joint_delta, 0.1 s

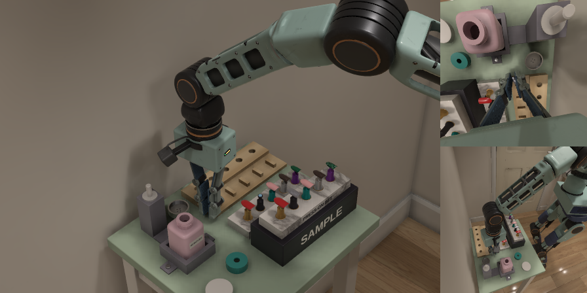R joints -47 63 -23 71 27 51 84, 539 343 31, -1 0 -100, 91 42 -1, 10. Torso joints 400. Base. Camera -366 782 990, 69 -36 -63, -49 -87 -4

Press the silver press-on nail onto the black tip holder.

R493507485496518504571499 B500500500
